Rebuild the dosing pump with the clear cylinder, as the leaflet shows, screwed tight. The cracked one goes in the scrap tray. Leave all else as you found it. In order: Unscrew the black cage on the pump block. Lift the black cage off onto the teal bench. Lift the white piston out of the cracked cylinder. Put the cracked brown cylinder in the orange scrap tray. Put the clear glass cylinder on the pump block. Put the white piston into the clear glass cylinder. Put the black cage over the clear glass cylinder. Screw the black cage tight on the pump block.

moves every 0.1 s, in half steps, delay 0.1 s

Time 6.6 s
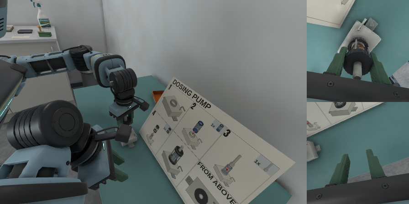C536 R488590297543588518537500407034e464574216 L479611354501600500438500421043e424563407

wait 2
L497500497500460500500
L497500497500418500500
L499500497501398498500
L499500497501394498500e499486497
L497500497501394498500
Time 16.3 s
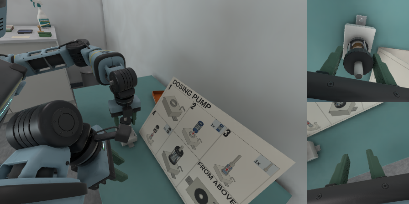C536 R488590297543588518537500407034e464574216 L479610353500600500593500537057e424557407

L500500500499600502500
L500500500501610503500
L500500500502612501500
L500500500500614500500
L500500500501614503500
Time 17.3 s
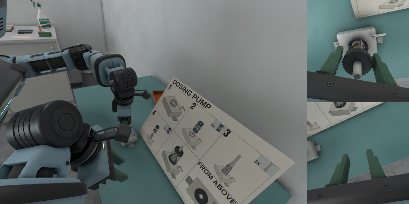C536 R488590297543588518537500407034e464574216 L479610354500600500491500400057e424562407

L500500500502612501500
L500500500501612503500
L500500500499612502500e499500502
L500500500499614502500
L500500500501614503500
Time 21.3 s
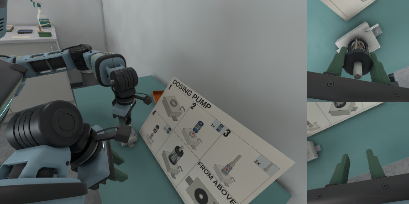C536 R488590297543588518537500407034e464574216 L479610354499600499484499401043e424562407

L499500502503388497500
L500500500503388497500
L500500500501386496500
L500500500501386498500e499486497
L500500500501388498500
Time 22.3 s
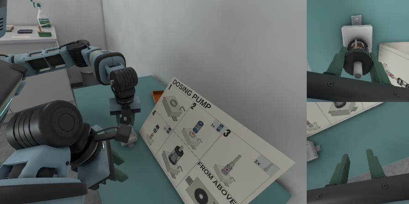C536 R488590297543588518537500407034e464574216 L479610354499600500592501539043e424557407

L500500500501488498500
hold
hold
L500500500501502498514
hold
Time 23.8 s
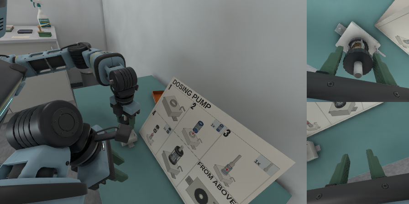C536 R488590297543588518537500407034e464574216 L479610354500600500568500427057e424559407

L500500500502614501500
L500500500501612503500
L500500500499612502500
L501500498499612502500
L500500500501612503500
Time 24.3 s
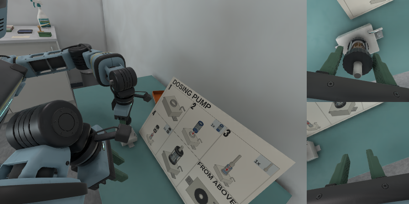C536 R488590297543588518537500407034e464574216 L479610354500600500471500404057e424562407

L500500500502614501500
L500500500500614500500
L500500500499612502500
L500500500501612503500
L500500500501612503500
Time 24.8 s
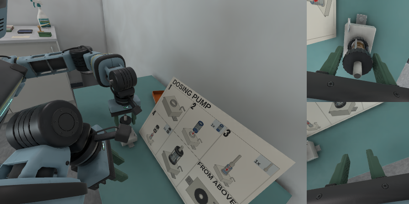C536 R488590297543588518537500407034e464574216 L479610354500600500403500477057e424564407

L500500500501614503500
L500500500502614501500
L500500500500612500500
L500500500499612502500
L500500500501612503500
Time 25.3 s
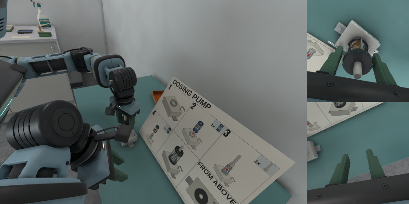C536 R488590297543588518537500407034e464574216 L479610354501600500432501573057e425565408

L500500500501612503500
L500500500501614503500
L500500500501614503500
L500500500502588501500
L500500500500542500500
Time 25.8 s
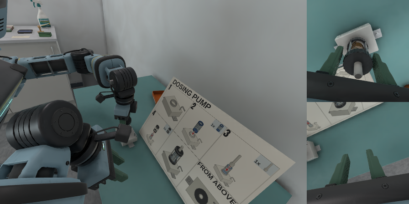C536 R488590297543588518537500407034e464574216 L479610354500600500517500598057e425566407

L500500500500510500500
hold
L500500500500500500460
L500500500500500500460
L500500500500500500460
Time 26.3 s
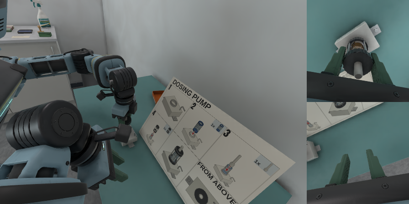C536 R488590297543588518537500407034e464574216 L479610354500600500528500596043e425566407

L501500498500500500490
L501500498500474500490
L500500500501430498490
L500500500499400497500e500490500
L500498500499388497500
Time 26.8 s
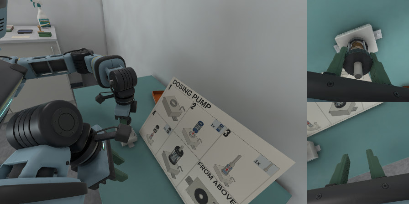C536 R488590297543588518537500407034e464574216 L479610354500600500484500599043e425566407

L500498500499388497500
L500498500499388497500
L500498500499386497500
L500498500500386496500
L500498500500388496500
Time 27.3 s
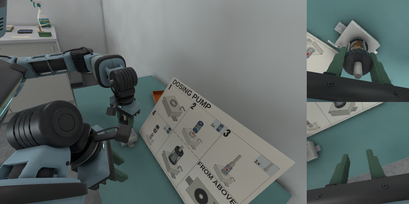C536 R488590297543588518537500407034e464574216 L479609354500600500407500536043e425565407

L500496500500388496500e497486503
L500496500500386496500
L500496500500386496500
L499496502500388496500
L499496502501388496500
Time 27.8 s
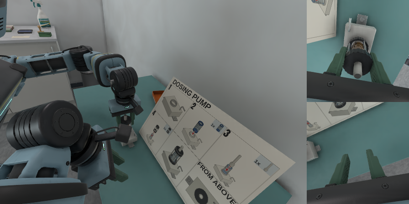C536 R488590297543588518537500407034e464574216 L479609354499600500416499445043e425563407

L499496502501388496500
L499494502501388496500
L499494502501386496500e498480499
L499494502501386496500
L499494502501388496500
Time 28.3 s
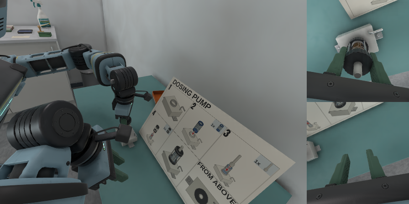C536 R488590297543588518537500407034e464574216 L479609354500600499515499401043e424560407

L497494501503388497500
L498492499501386498500
L498492499501386498500
L498492499501388498500
L500492500501388498500
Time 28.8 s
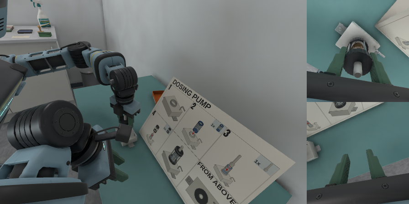C536 R488590297543588518537500407034e464574216 L479609354500600500593500464043e424558407

L500492500501388496500
L500492500501388496500e494476498
L500492500499412497500e496480499
L500494500499456497500
L499502502500488500500
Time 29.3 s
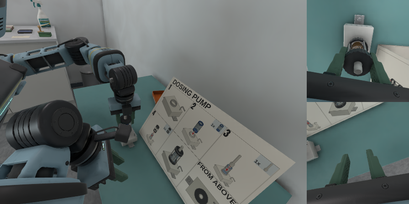C536 R488590297543588518537500407034e464574216 L479608354500600500590500543043e423555407

hold
hold
L500490500
L500478500
L500462500
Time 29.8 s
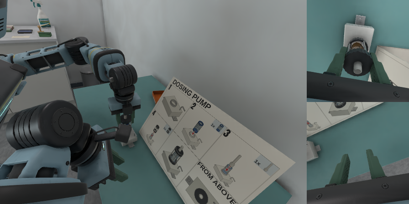C536 R488590297543588518537500407034e464574216 L479606354500600500590500543043e423554406

L500448500
L501432498
L500420500
L493414506500504500500
L483416517500508500500
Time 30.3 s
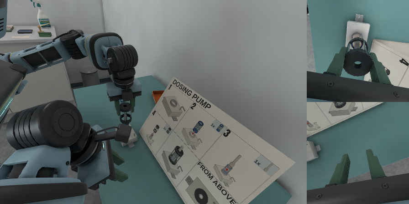C536 R488590297543588518537500407034e464574216 L478587354500600500591500542043e421545404

L460444542500510500500
L440476567500512500500
L429496578499512502500
L427500577499512502500
L426506574501512503500
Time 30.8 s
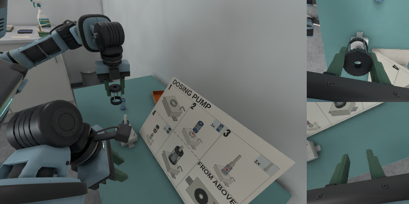C536 R488590297543588518538500407034e464574216 L463580371501600500595499532043e409542423

R499500504500498500500 L428516575501512503500
R491498533500492500500e513492527 L434536571499512502500
R484494569500484500500e525480546 L441556565499512502500
R478490595500478500500e532472572 L453576550499514502500
R476490607500474500500 L465590536500514500500
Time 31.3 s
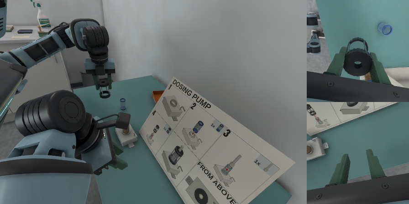C536 R485589310541588522547500412034e469571225 L447591388501600500598499521043e394550442

R474490612503472499500 L479598520502512501500
R474490612503472497500 L490598509500510500500e488544519
R474490612503472497500 L495584502500508500500e499534508
R473490610503474497500 L497566501500508500500
R476490596503478497500 L498544499
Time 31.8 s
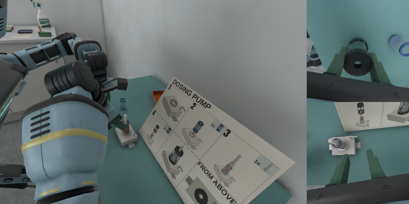C536 R479587337536587532566500425034e475569246 L444613391500600500599500513043e391560446

R481492576503482497500 L500528500
R490496541501488498500 L500512500
hold
R500500500
hold
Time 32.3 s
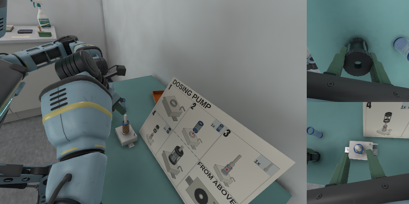C536 R476586350534587537574500433034e476568260 L444618391500600500599500511043e391563447

R501504503
R505524508 L500502500
R509548514 L500504500
R512562518
R515562521
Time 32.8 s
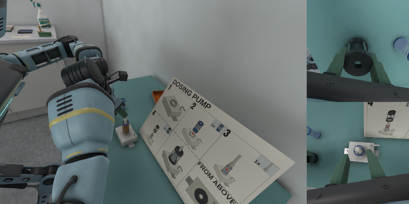C536 R478594353534587537574500433034e476573261 L444618391500600500599500511043e391563447

R517554522e500524504
R516544519
R508524512
R502510505
hold
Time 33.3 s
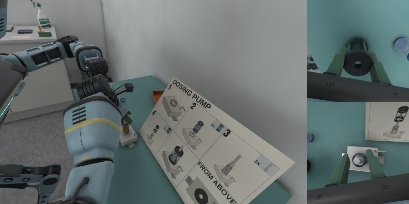C536 R481604357534587537574500433034e476577262 L444618391500600500599500511043e391564447

R500500500502500501466 L500504500500500500521
hold
hold
hold
L500500500
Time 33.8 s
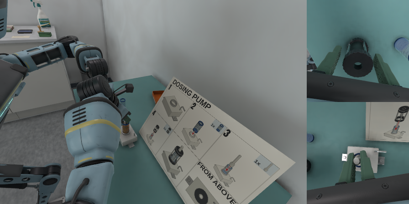C536 R481604357534586538574500433011e476577262 L444619391500600500599500511064e392564447

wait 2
R500482500 L500476500
R500466500 L500452500
R500454500 L500438500
R500452500 L502442501500508500500
R500446500 L502462501499546502500e502482494
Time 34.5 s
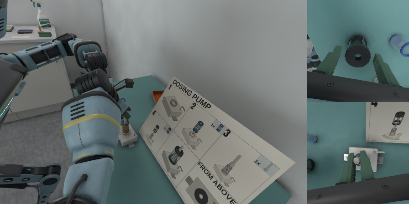C536 R481598357534586538574500433011e476574263 L444611391500600500599500511064e391560446

R504448495 L500488500499588502500e501496498
R515456472500506500500 L500500500500608500500
R528470444498512499500 L500502500502612501500
R541488422498520499500 L501500498502612501500
R546508408500524500500 L502500494500608500500
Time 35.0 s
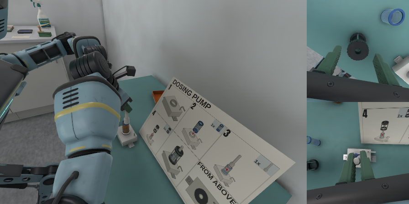C536 R485585349536586535570500429011e476568256 L444606391500600500574500433064e392561446

R549518401500524500500 L518496477499578491500
R548518403500524500500e488510414 L536490456499546480488e524492483
R543514416500522500500 L548488443499530476500
R533510436500516500500 L549486440499526474500
R518508464 L548488441500526472500
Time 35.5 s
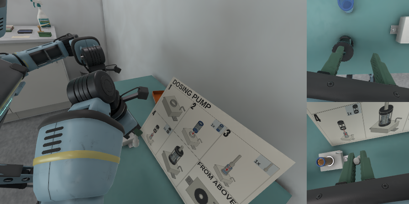C536 R497589324543586527553500415011e473571236 L452604382514599498526494404052e398561442

R506500490500504500500 L550486442503526471500
L549486440504526472500
L549486440504526474500
L549484440504526472500e528492472
R500500500 L548484441506526472500e529488470
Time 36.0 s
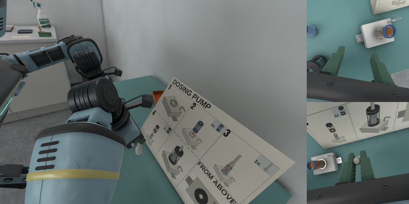C536 R498589321543586526551500414011e472572235 L465600365537593494501493400052e407559433

L545484444508524473500
L540486451507520475500
L524492471504512484500
L508498490
L500500500
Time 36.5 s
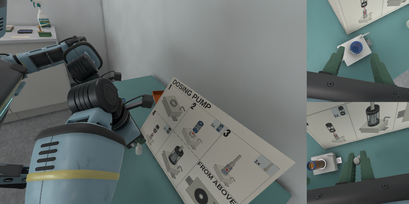C536 R498589321543586526551500414011e472572235 L474597354553584491483500401052e412558427

hold
hold
hold
L506522502
L512542502
L519554501
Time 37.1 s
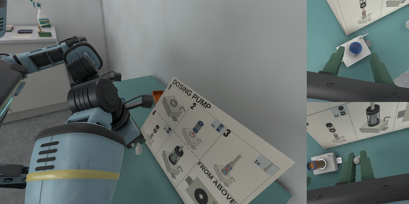C536 R498589321543586526551500414011e472572235 L475600354554584491483500401052e412561428

L522552500
L522546498
L520534497
L511520498
hold
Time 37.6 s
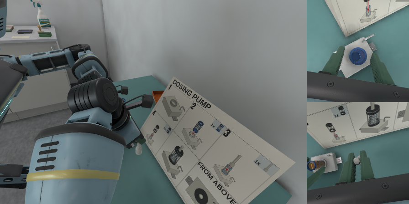C536 R498589321543586526551500414011e472572235 L480611354553584491483500401052e414567426

L500500500
hold
L500500500500502500460
L500500500500502500460
L500500500500500500460
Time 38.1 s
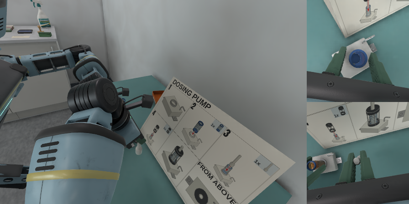C536 R498589321543586526551500414011e472572235 L481612354553584490483500402038e414568426

L500500500500500500469
hold
hold
L500484500e497482501
L501466503500498500500e499474497
L509446516500494500500
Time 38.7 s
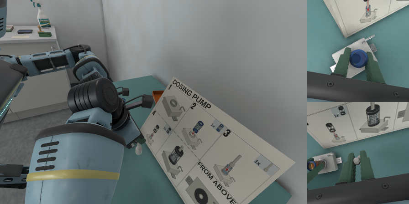C536 R498590321543586526551500414011e472572235 L481610354554584490483500402029e414565426

L520442536500492500500
L536458563500488500500
L547486584501486503500
L553500596502484501500
L553504596500484500500
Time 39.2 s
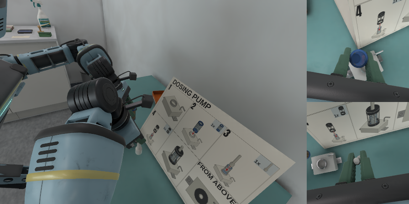C536 R498589321543586526551500414011e472572235 L490600369553585496492500400029e411562430

L551506595500486500500e489502513
L553506596500486500500e493500508
L553504596501484498500e502506501
L551506597503484499500
L551502595503484499500
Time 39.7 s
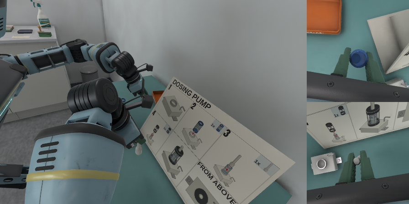C536 R498590321543586526551500414011e472572235 L504602394553585503507500400029e410564431

L551504595501484498500
L552506593501484498500
L551512590501484498500
L539524571501488498500
L527532547503490499500
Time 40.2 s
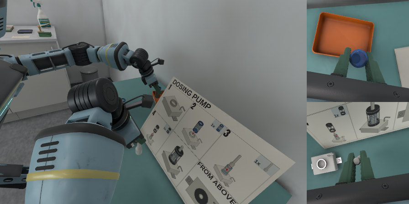C536 R498589321543586526551500414011e472572235 L518604419553584511521499402029e415567426

L513524522
hold
hold
hold
hold
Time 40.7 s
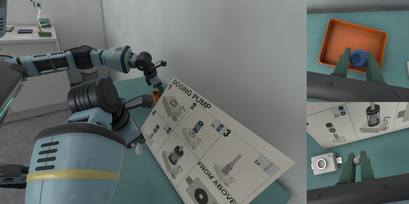C536 R498589321543586526551500414011e472572235 L521608423553584513524500403029e416569424

hold
L502518501
L504538500
L504546500
L502538501
L499526502
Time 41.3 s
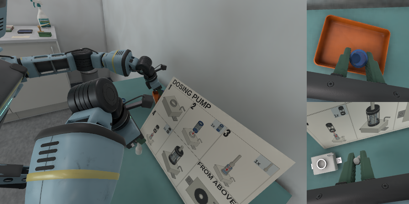C536 R498590321543586526551500414011e472572235 L522615423553584513524500403029e416573424

L497518501500500500523
L500510500
hold
hold
hold
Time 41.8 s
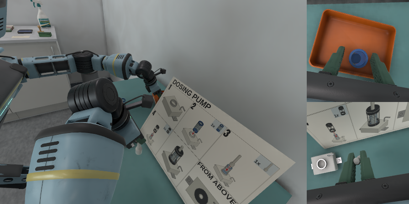C536 R498589321543586526551500414011e472572235 L521619423553584513524500403052e416574424

hold
hold
L489474496
L475446493
L459426489
L448428484498502499500
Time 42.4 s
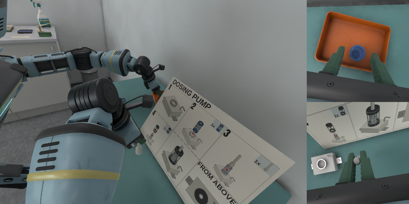C536 R498589321543586526551500414011e472572235 L516609421553584513524501403052e412569429

L432442476498504499500
L418462468499504502500e444474551
L410480465499504502500e440482550
L407490462499504502500e440486545
L406492461497506501500
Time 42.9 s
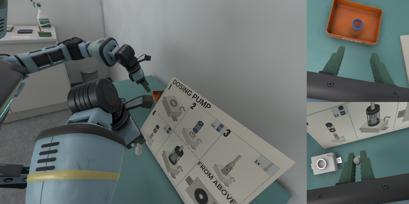C536 R498589321543586526551500414011e473572235 L497599415554584512521500402052e401564440

L406494461
L406494461499504502500
L408494460499506502500
L408498460
L416508463499504502500e460496521
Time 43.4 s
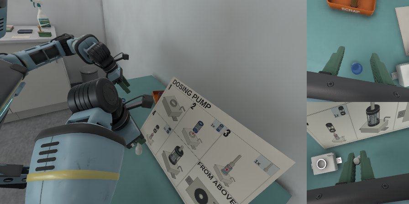C536 R498589321543586526551500414011e472572235 L469597404554583509516500401052e384563451

L447528475499504502500e474502511
L481544488499504502500
L500536496
L501516498
hold
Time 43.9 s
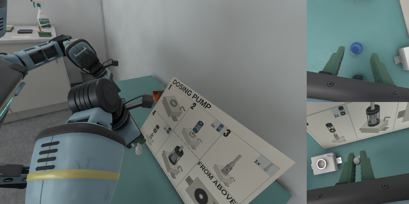C536 R498590322543586526551500414011e472572235 L463604401554584508514500401052e381565452

hold
hold
L506520502
L512542502
L518552505
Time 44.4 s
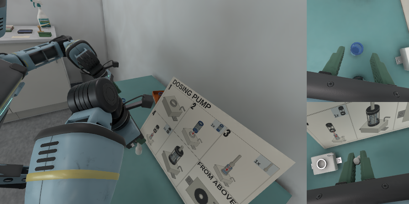C536 R498589321543586526551500414011e472572235 L464609401554584508514500401052e382567452

L522550504
L522544504
L518534503
L512520502
hold
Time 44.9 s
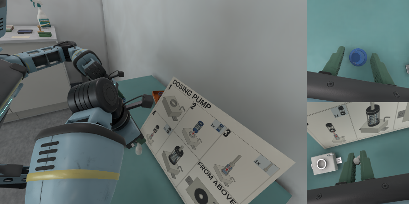C536 R498589321543586526551500414011e472572235 L469619402554584508514500401052e384572451

hold
hold
hold
L500500500500500500460
L500500500500500500460
L500500500500500500460
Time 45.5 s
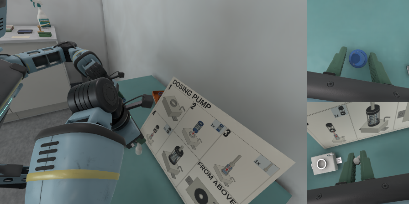C536 R498589321543586526551500414011e472572235 L469619402554584508514500401030e385572451

L500500500500500500470
hold
hold
L502466494500504500500e500480500
L504434484500508500500e506464496
L512420458500512500500e525456484
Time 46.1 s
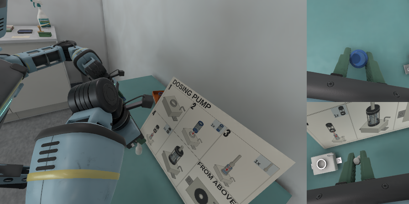C536 R498590322543586526551500414011e472572235 L469612400554584506511500401029e385569451

L518428430499516502500
L525452409500518500500
L528478395500518500500
L530494389500518500500e573486445
L531500387500518500500
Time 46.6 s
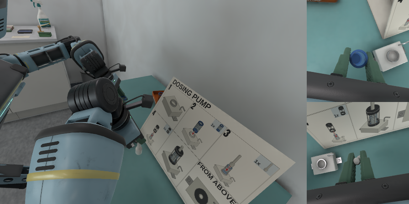C536 R498589321543586526551500414011e472572235 L475601376554584497495500400029e401562439

L528504389501518498500
L524510398499516497500
L518526430499512497500
L510538463
L503530486
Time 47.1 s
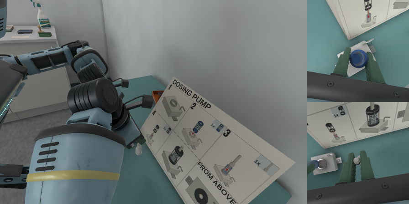C536 R498589321543586526551500414011e472572235 L481606354554584491483500401029e414564426

Le500498500
hold
hold
L500506500
L500512500
